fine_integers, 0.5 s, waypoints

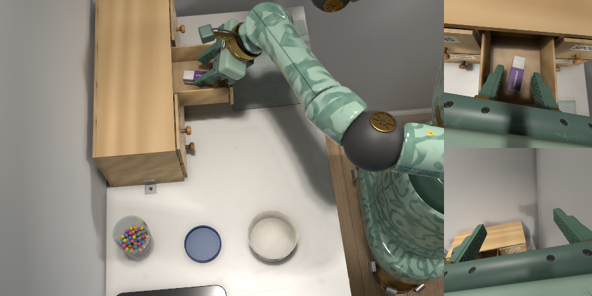R 553 -284 420, 97 -8 -21, -7 -100 6, 110. L 650 -107 136, 62 -11 -78, -18 -98 0, 46. Camera 617 507 1119, 1 -41 -91, -100 8 -4
55309,-28445,42050,23807,-241,19089,11000,64986,-10663,13636,28982,-2634,10240,4607

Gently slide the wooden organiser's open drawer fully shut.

55275,-28436,42058,23798,-243,19094,11000,57938,-10576,17936,28724,-2524,11008,4607
